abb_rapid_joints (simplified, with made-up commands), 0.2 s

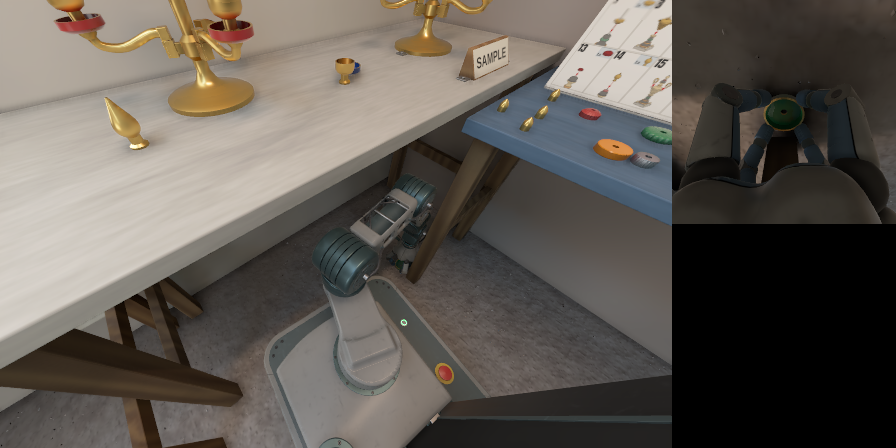R joints 15 63 79 81 1 20 52, 300 -430 20, -2 0 -100, -64 -77 2, 52, tips 0 -36 158, 35 0 158, 0 36 158, -35 0 158. Torso joints 12. Base. Head -33 51. Camera 4 122 979, 53 -34 -77, -54 -84 0
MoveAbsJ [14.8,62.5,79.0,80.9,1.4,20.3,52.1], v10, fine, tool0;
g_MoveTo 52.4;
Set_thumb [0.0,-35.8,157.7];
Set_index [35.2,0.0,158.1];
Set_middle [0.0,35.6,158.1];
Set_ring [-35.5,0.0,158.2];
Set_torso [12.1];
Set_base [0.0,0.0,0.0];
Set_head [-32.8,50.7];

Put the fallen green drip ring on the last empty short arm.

g_MoveTo 34.8;
Set_thumb [0.0,-25.5,154.1];
Set_index [21.2,0.0,152.5];
Set_middle [0.0,20.5,152.5];
Set_ring [-19.7,0.0,152.6];
Set_base [0.2,0.0,0.0];
